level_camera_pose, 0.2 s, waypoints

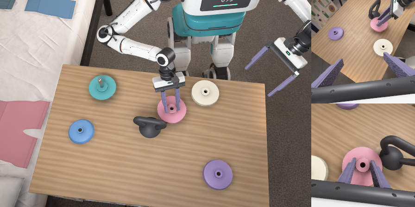R 72 1177 455, 13 85 -52, -97 1 -24, 44. L 406 988 501, -49 82 -30, -53 0 85, 128. Camera 1229, 0 93 38, 100 0 0
R518794364513585448403501476044 L602747375451582470447500585128

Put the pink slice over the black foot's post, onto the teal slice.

R514783366510584447402500481034
